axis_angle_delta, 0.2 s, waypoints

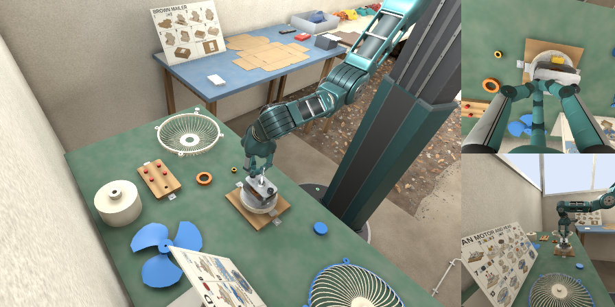R 518 126 904, -1 1 -100, -5 100 1, 0, tips 0 -6 152, 6 4 153, -6 4 152. Base. Camera 749 612 1479, -21 -69 -69, -97 25 5

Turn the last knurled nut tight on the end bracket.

position: 0.1 -0.1 0.0; rotation: -0.01 -0.01 1.00 29.0; gripper: 1.2; thumb: 0.0 -1.4 0.0; index: 1.0 0.6 -0.1; middle: -1.1 0.6 0.0
base: 0.0 0.0 0.0
